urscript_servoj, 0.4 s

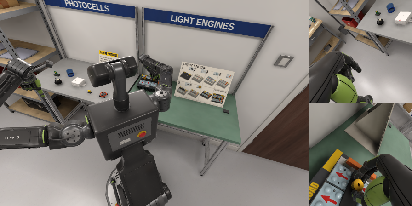R joints 85 42 -89 54 66 -115 142, 522 -461 80, 1 -1 -100, -70 -72 0, 19, tips 15 29 124, 24 63 125, 6 63 124, -10 43 56, -22 41 51. L joints 144 74 -105 124 89 -98 63, 380 332 334, -1 0 -100, -95 -32 1, 36, tips 15 -12 124, 15 -82 125, 6 -43 74, -10 -40 66, -22 -39 59. Torso joints 426. Base. Camera -421 117 870, 60 -38 -70, -49 -87 5
servoj([1.4772, 0.7254, -1.5584, 0.9340, 1.1530, -2.0111, 2.4827]) # right
rq_move(204) # right
set_thumb([0.015, 0.029, 0.124]) # right
set_index([0.024, 0.063, 0.125]) # right
set_middle([0.006, 0.063, 0.124]) # right
set_ring([-0.010, 0.043, 0.056]) # right
set_little([-0.022, 0.041, 0.051]) # right
servoj([2.5196, 1.2981, -1.8252, 2.1560, 1.5529, -1.7187, 1.1003]) # left
rq_move(160) # left
set_thumb([0.015, -0.012, 0.124]) # left
set_index([0.015, -0.082, 0.125]) # left
set_middle([0.006, -0.043, 0.074]) # left
set_ring([-0.010, -0.040, 0.066]) # left
set_little([-0.022, -0.039, 0.059]) # left
set_torso([0.426])
set_base([0.000, 0.000, 0.0000])

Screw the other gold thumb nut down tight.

servoj([1.5100, 0.7582, -1.6285, 1.0149, 1.1722, -1.9700, 2.4432]) # right
rq_move(195) # right
set_thumb([0.015, 0.026, 0.124]) # right
set_index([0.024, 0.066, 0.125]) # right
set_middle([0.006, 0.066, 0.125]) # right
set_little([-0.021, 0.041, 0.051]) # right
servoj([2.5205, 1.2959, -1.8244, 2.1532, 1.5545, -1.7198, 1.0996]) # left
rq_move(159) # left
set_index([0.015, -0.081, 0.125]) # left
set_middle([0.006, -0.044, 0.074]) # left
set_little([-0.021, -0.039, 0.060]) # left
set_torso([0.425])
set_base([0.000, 0.000, -0.0001])
